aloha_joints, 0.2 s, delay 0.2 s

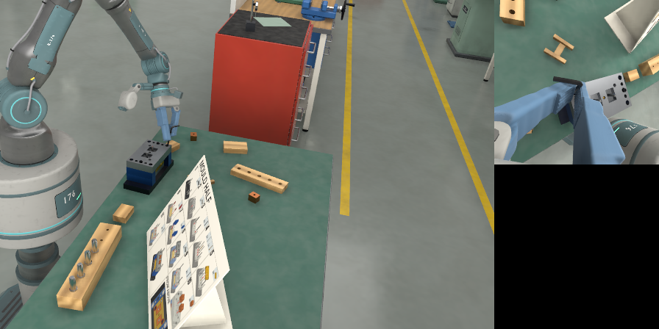R joints -49 24 124 -48 50 -63, 406 223 125, 37 -44 -82, -55 -81 20, 4. Torso joints 195. Base. Camera 906 -1093 924, -14 83 -53, 97 23 11
[-0.864, 0.423, 2.156, -0.829, 0.878, -1.099, 0.04, 0.195, 0.000, 0.000, 0.000]

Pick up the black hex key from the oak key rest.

[-0.857, 0.460, 2.101, -0.768, 0.931, -1.196, 0.00, 0.195, 0.000, 0.000, 0.000]
